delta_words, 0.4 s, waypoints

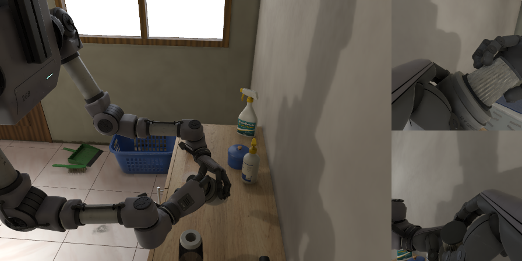R 1 657 709, 23 44 87, 76 -64 12, 39, tips 15 19 124, 23 71 125, 5 75 125, -12 43 56, -28 40 51. L 45 721 725, -17 56 -81, -81 39 44, 81, tips 15 1 125, 25 -99 126, 5 -91 126, -15 -91 122, -37 -91 108. Base. Camera 956, 0 55 84, 100 -1 0

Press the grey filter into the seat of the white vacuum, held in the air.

R right 7 down 8 tipaway 6 ccw 4 tipleft 1 close 15t503533490i499483495m500483494r500500500l500500500 L up 1 tipaway 0 close 15t501472501i499517503m500513499r500504500l500500500 B500500500
